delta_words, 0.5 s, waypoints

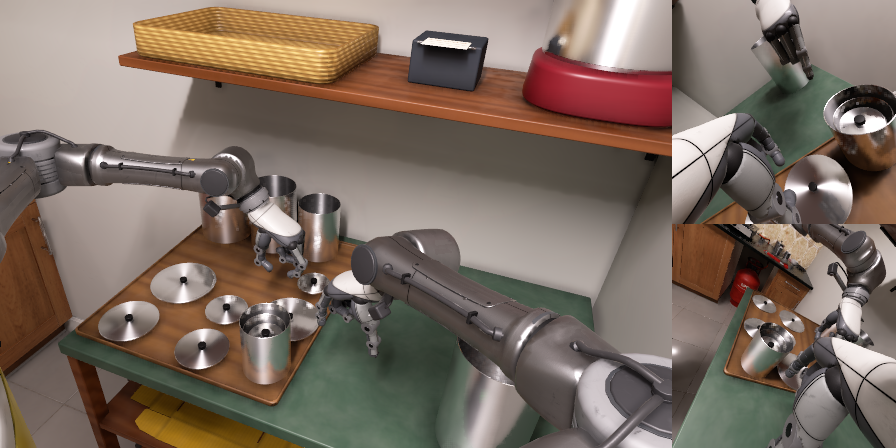R 44 574 582, 0 100 0, -75 0 66, 63, tips 10 -3 134, 16 105 135, 7 47 80, -11 43 72. L -84 604 780, -1 100 -1, -94 0 33, 19, tips 15 -25 122, 17 -74 124, 6 -47 80, -11 -43 71. Base. Camera 733, 3 52 85, 100 -5 0

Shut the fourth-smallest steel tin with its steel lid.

R right 0 tipaway 0t501500500i500499500m500501500r499500500 L right 40 down 51 away 72 tipaway 1 ccw 17 close 8t501496500i501505499m500500500r500500500 B500500500
